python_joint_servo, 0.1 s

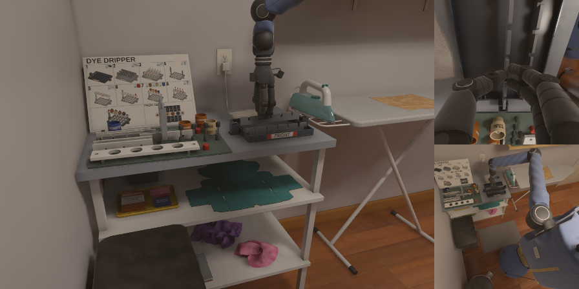R joints 87 121 -120 85 -60 8 -30, 64 -970 73, 1 9 -100, 9 99 9, 0, tips 0 -12 176, 15 10 178, -15 10 178. Torso joints 922. Base. Camera 619 -34 402, -34 -86 -39, -93 37 0
arm.servo_j([1.523, 2.113, -2.099, 1.486, -1.046, 0.142, -0.530])
arm.gripper.move(0.000)
arm.move_thumb(0.000, -0.012, 0.176)
arm.move_index(0.015, 0.010, 0.178)
arm.move_middle(-0.015, 0.010, 0.178)
torso.move(0.922)
base.move(0.000, 0.000, 0.000)

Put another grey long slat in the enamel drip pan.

arm.servo_j([1.528, 2.116, -2.109, 1.485, -1.033, 0.141, -0.533])
arm.move_thumb(0.000, 0.009, 0.166)
arm.move_index(0.015, -0.006, 0.171)
arm.move_middle(-0.015, -0.005, 0.171)
